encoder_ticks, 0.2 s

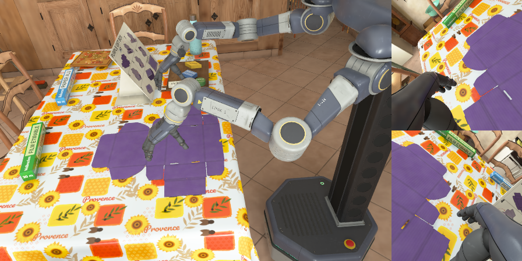R joints 31 74 -66 62 53 -76 25, 659 -223 918, -15 0 -99, 99 -1 -15, 96, tips 15 -12 123, 21 106 124, 4 106 125, -13 107 122, -28 104 102. L joints 28 75 -67 62 52 -76 28, 662 194 920, -14 0 -99, -99 0 14, 96, tips 15 12 123, 21 -106 124, 4 -106 125, -13 -107 122, -28 -104 102. Torso joints 537. Base. Camera 536 952 1593, 3 -78 -62, -100 3 -8
2406,2894,1293,2755,2647,1182,2334,96,15,-12,123,21,106,124,4,106,125,-13,107,122,-28,104,102,2368,2900,1287,2751,2638,1181,2364,96,15,12,123,21,-106,124,4,-106,125,-13,-107,122,-28,-104,102,537,0,0,2048

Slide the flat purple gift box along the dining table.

2405,2902,1296,2754,2651,1175,2333,96,15,-12,123,21,106,124,4,106,125,-13,107,122,-28,104,102,2368,2906,1292,2751,2641,1174,2362,96,15,12,123,21,-106,124,4,-106,125,-13,-107,122,-28,-104,102,511,0,0,2048
